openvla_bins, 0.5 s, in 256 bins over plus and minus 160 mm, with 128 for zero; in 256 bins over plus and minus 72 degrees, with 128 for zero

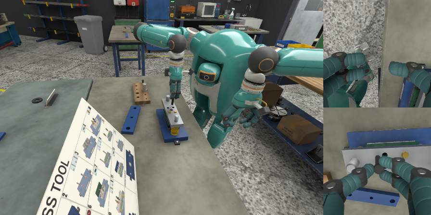R 54 -59 784, -3 82 58, 19 57 -80, 5, tips 0 -12 145, 12 11 147, -12 10 146. L 264 65 583, -3 82 58, -98 7 -16, 30, tips 0 24 130, 12 -23 131, -12 -23 131. Base. Camera 553, 3 -82 -57

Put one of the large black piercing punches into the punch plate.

131 134 121 123 128 127 0 128 128 128 128 128 128 128 128 128 128 128 128 128 128 128 61 128 128 128 128 128 128 128 128 128 128 128 128
